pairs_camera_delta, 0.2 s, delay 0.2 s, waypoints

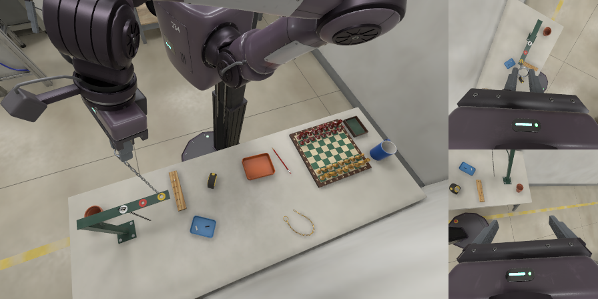R -472 -339 602, -20 87 44, -90 2 -44, 110. L -185 -2 371, -26 59 77, -65 -69 31, 23. Base. Camera 1025, 3 -43 -90

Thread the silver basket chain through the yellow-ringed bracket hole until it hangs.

R: position x=+0 y=+0 z=+0 rotation rx=+0.0 ry=+0.0 rz=+0.0 | L: position x=-1 y=+6 z=+13 rotation rx=+0.2 ry=+0.2 rz=-0.1 grip=-23
